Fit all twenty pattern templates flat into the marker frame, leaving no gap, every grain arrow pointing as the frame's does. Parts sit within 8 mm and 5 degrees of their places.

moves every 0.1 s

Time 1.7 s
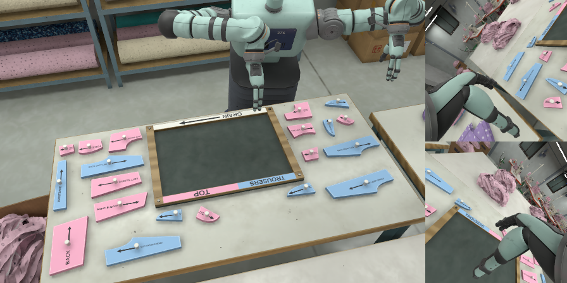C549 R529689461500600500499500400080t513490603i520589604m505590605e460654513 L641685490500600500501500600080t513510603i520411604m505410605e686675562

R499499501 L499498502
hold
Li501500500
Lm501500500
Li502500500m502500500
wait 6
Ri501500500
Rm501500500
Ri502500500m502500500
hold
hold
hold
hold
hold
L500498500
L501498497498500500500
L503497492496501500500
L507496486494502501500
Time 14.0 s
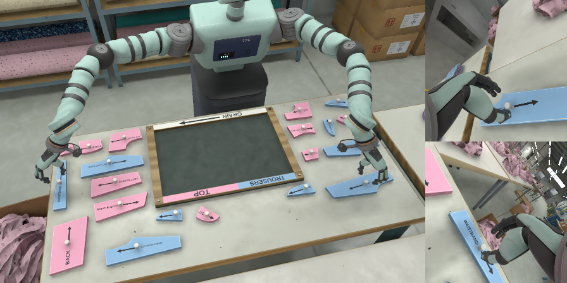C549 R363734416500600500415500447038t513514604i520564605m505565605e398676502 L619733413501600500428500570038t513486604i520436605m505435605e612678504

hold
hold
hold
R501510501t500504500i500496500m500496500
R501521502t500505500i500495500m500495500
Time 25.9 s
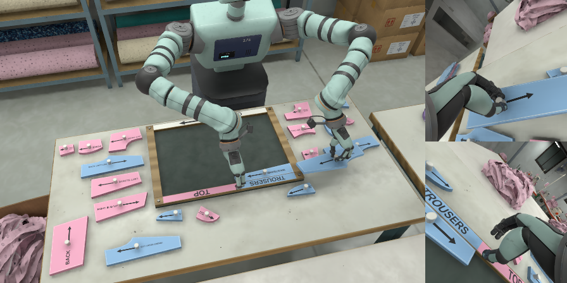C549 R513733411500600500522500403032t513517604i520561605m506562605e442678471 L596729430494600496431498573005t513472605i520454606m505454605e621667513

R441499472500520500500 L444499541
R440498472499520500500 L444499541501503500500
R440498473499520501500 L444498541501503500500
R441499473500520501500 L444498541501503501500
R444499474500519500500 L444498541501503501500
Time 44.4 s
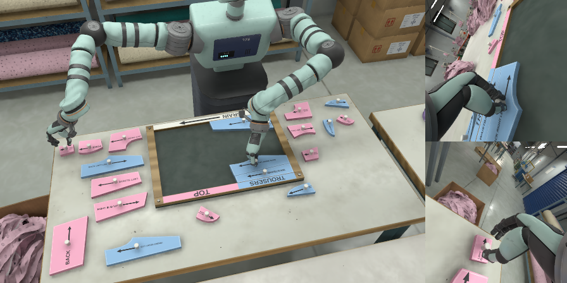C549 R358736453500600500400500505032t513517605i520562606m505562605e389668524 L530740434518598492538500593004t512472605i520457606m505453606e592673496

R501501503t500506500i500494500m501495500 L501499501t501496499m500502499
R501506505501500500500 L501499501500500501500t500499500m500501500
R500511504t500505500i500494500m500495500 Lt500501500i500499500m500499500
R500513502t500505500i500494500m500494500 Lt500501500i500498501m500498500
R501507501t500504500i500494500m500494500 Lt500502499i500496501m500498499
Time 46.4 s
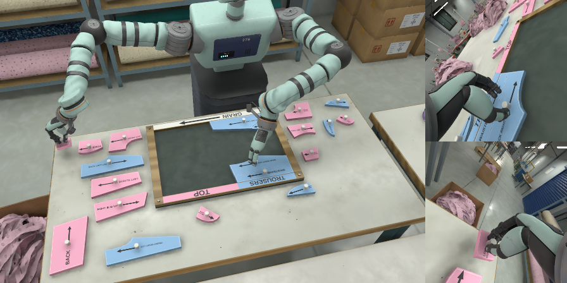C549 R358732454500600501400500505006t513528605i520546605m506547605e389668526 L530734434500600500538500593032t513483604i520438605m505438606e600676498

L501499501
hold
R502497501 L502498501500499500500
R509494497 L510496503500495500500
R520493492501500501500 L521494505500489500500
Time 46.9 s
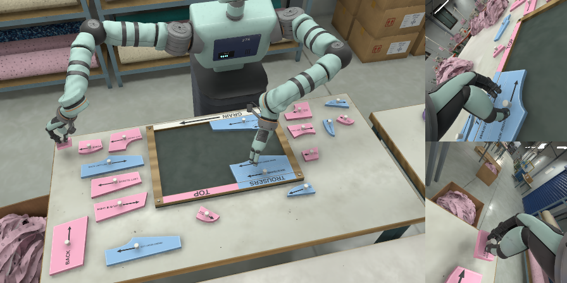C549 R359732454500600501400500505006t513528605i520546605m506547605e389668526 L530734434500600500536500593032t513483604i520438605m505438606e601675498

R538494486502500501500 L537495509500478500500
R553496482502500501500 L551497513500469500500
R559497482 L556498516500466500500
R560498485 L555498518500465500500
R559498489t502504499e515497471 L553499521500465499500
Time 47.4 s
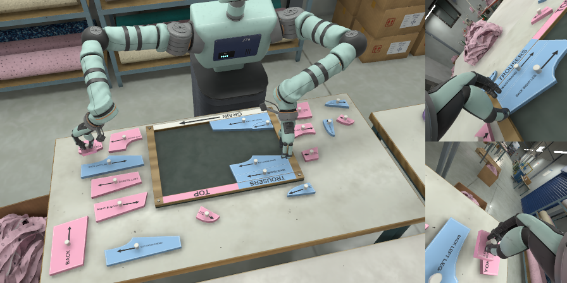C549 R387730445498600503400498506006t513528605i520546605m506547605e393669514 L557733441499600500481500598032t513483604i520438605m505438606e613669506

R558498492 L551498524500464499500
R557497496 L549498526500464499500
R557498499 L547498527501465499500
R556498502 L545499530501465500500
R555498505 L542499531501464500500
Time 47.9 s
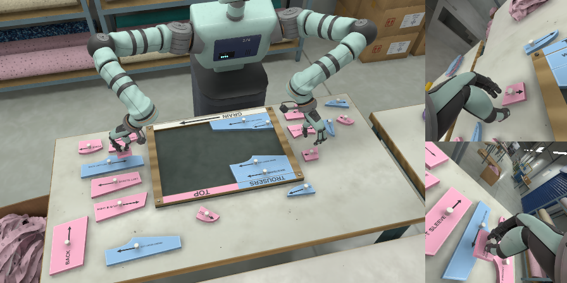C549 R418730443498600503400498505006t514528605i520547606m506547605e402667500 L583733456499600499424500565032t513483604i520438605m505438606e622664515

R554498509 L540498532501464499500
R552498511500501499500 L537498534501465499500
R550498513 L535499536501465499500
R548499516e527493479 L533499537501464500500
R546499519e527495480 L530498537501464500500
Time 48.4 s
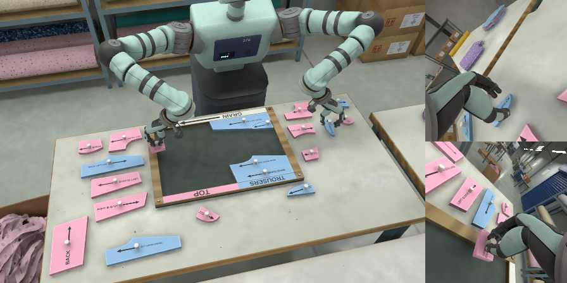C549 R447730449498600503400498506006t514528605i520547606m506547605e414664488 L603733474500600499400500503032t513483604i520438605m505438606e630662524

R545498521 L527498538501465500500
R542498523 L524499539501465500500
R539499525e526499485 L521499540501464499500
R537499527t500504499i500498500e527498486 L519499540501464500500
R535499528e525502487 L517499540501465500500
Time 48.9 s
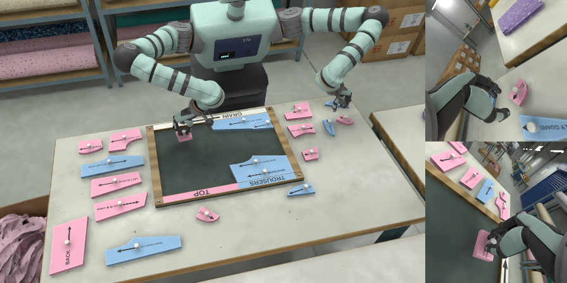C549 R469730462498600502400498506006t514528605i520547606m506547605e428663480 L616733495500600499420499440032t513483604i520438605m505438606e638664536

R532499530e524507487 L514499540501465500500
R529499530501501499500e523509488 L510499538501466500500
R522501526e519510490 L506504529501474500500
R515503520e514512492 L503508518501484500500
R508510512 L501507509501492500500
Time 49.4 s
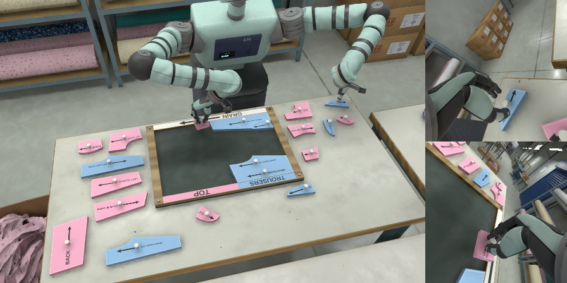C549 R483730476498600503400498507006t513528605i521547606m506547605e439667474 L621735511500600499458500409032t513483604i520438605m505438606e644668550

R504514506
R501509503
R499502501
hold
hold
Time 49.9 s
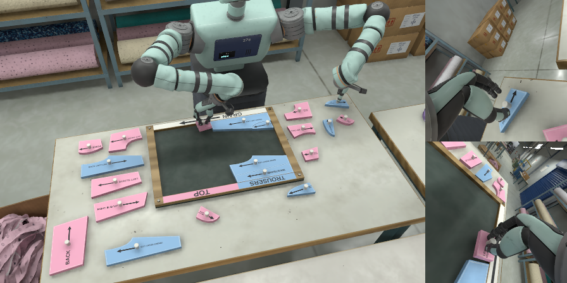C549 R485735478499600503400498507006t513528605i521547606m506547605e440671473 L621736513500600500462500407032t513483604i520438605m505438606e645668550

hold
hold
R498499501 L498498501
R497499501 L497498500
L498499500
hold
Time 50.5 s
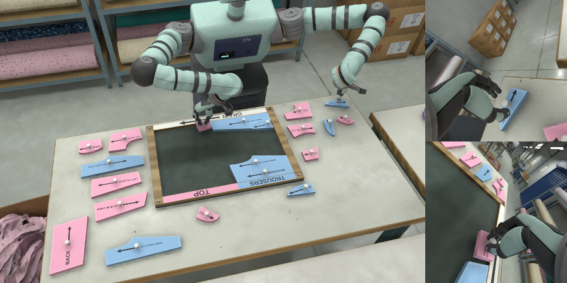C549 R484735478499600503400499507006t513528605i521547606m506547605e440671473 L620736512500600500462500407032t513483604i520438605m505438606e644668549

R499499500
Rt500504499i499497499
R500499501499499501500
R500501502497498503500 L499498501
R500502502495497503500
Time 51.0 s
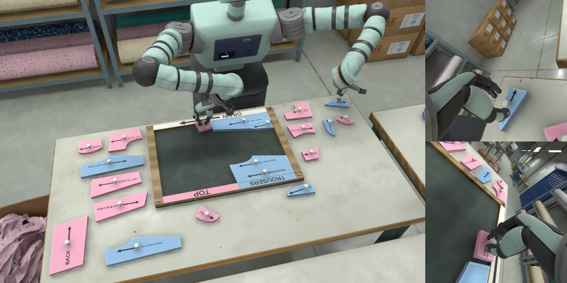C549 R484736478496600500400496505006t513528605i521547606m506547605e441671473 L620736512500600500462500407032t513483604i520438605m505438606e644668549

R500504501
R500505501
R501505503
R501504505
R501503505500500500500e505499499
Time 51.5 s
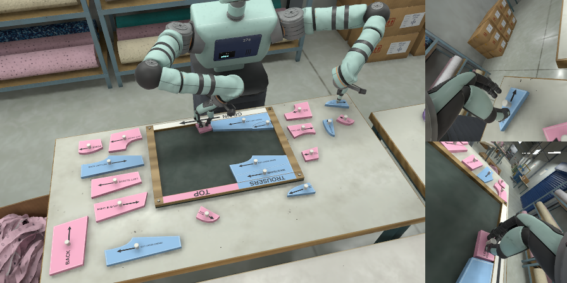C549 R485739479495600498400495504006t513528605i521547606m506547605e443673472 L620736512500600500462500407032t513483604i520438605m505438606e644668549

R500502504e506497500
hold
hold
hold
R499499501t500503499i499498499 L498504501t500497501i500504500m500505500
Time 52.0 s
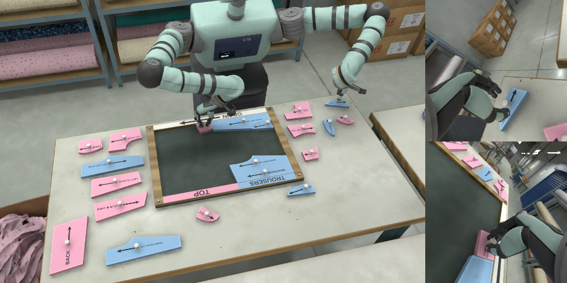C549 R485740480495600498400495504006t513528605i521547606m506547605e445672472 L620736512500600500462500407032t513483604i520438605m505439606e644668549

Rt500501500i500499500m500499500 L498510501t500496501i500506500m500506500
Rt500499500i500501500m500501500 L499511501t500496500m500506500
Rt500498500i500502500m500502500 L499509501t500494500i500506500m500506500
Rt500498500i500502500m500503500 L499504501t500494500i500506500m500506500
R499497501t500497500i500503500m500503500 L499500501i500506500m500506500
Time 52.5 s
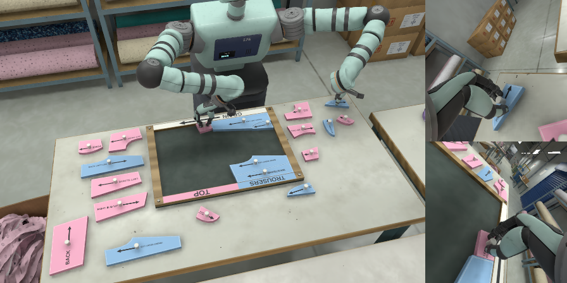C549 R485740480495600498400495504010t513526605i521549606m506549605e444672472 L620742512500600500462500407015t513476605i520447606m505448606e645670548

R499488501501500497500t500494500i500509500m500508500 Lt500495500i500506500m500506500
R498480501501500495500t500489500i499512500m500512500 Lt500494500i500506500m500506500
R498485501t500492500i499511499 Lt500494500i500506500m500506500
Rt500496500i500506499 Lt500499499i500506499m500506499
Lt500496498i500503498m500501498
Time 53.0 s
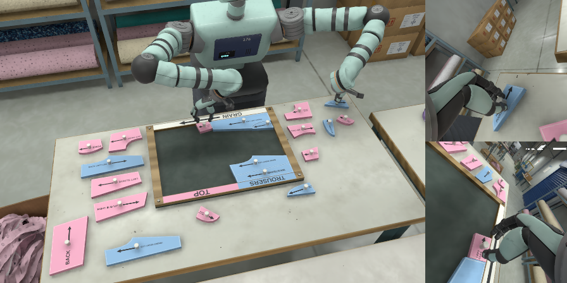C549 R485734480500600499400500504032t513517605i520562605m506561606e441668474 L620741513500600500462500407006t513473605i520454606m505456606e645670548

hold
Lt500495499i499500499
Lm500501500
L499493501
L499487501
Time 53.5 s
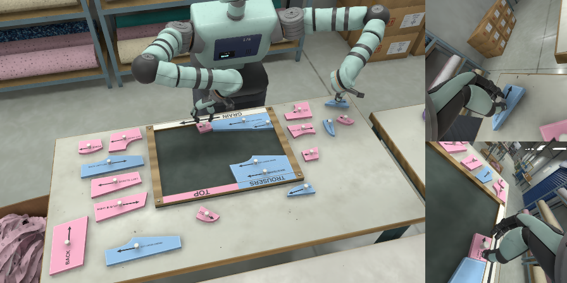C549 R485734480499600499400499504032t513517605i520562605m506561606e441668474 L620740512500600500462500407006t513472605i520452605m505454606e645670548

L499479501
L499473501
L499481501
L499492501500500500500
hold
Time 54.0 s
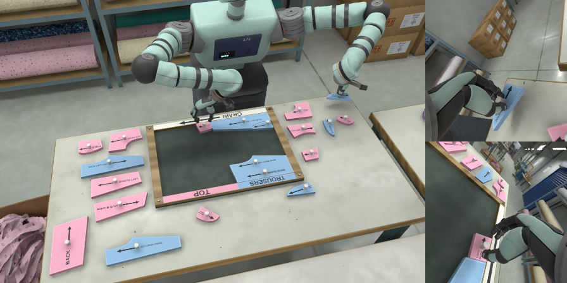C549 R485734480499600499400499504032t513517605i520562605m506561606e441668474 L620732513500600500462500407006t513472605i520452605m505454606e644667551

hold
R497496494 L498496495500505500500
R494494486 L496493488501511501500
R488495475 L491493476501520501500
R482498465 L487496465500528500500
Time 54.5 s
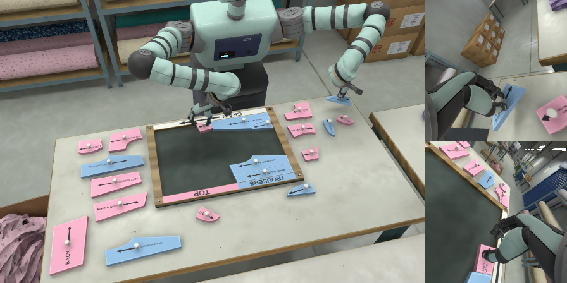C549 R482733471499600500400499504032t513517605i520562605m506561606e439666475 L618730504499600501442500419006t513472605i520452605m505454606e642665545

R477499460500500499500 L483498461500531500500
R474499460 L480498462500532500500
R472498462 L477498463499532500500
R469498463 L475498463499533500500
R466498464 L473498464499533500500
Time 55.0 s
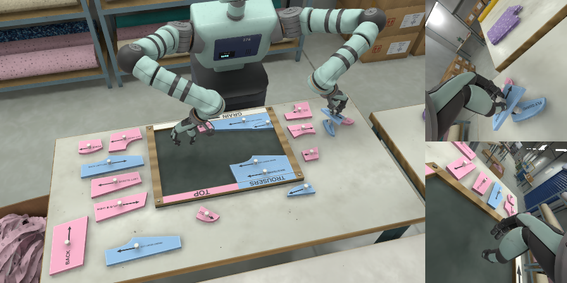C549 R467733449500600501400500504032t513517605i520562605m506561606e430663479 L606730483500600502406501467006t513472605i520452605m505454606e631661527

R463499464 L470498464499532500500
R460499466 L467499465499532500500
R458499468 L464499466499532501500t501496499e479504477
R455498470 L461498468499532501500e481505479
R452498472e494505501 L460498470499533500500e481505481
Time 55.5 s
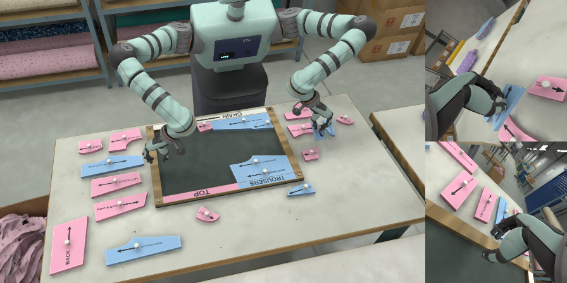C549 R444733430501600501400501504032t513517605i520562605m506561606e423664483 L587730464502600502404501527006t513472605i520452605m505454606e620661514

R450498475e488509504 L457498472499533500500
R448498477 L455498473499532501500
R445498479 L452497475499532501500
R446500483 L450499478499532501500
R458504488 L448499480499533501500
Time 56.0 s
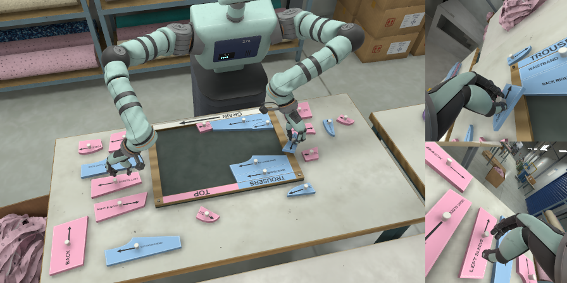C549 R418733419501600500400501504032t513517605i520562605m506561606e416668486 L564730450503600501432501573006t513472605i520452605m505454606e608663505

R473508493 L446499482500533501500
R488506498 L445499485500532502500
L443498488499532502500
L441498492499533501500e476517488
R501498502500500500500 L441499494499532501500
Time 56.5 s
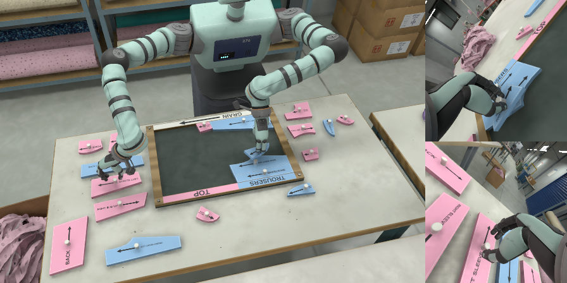C549 R411736417500600500400500504032t513517605i520562605m506561606e415670486 L530730441503600499493501600006t513472605i520452605m505454606e595668498

L450500497500526502500
L463503500500520502500
L478509500499513502500
L490514500499506501500
L496509501500502501500
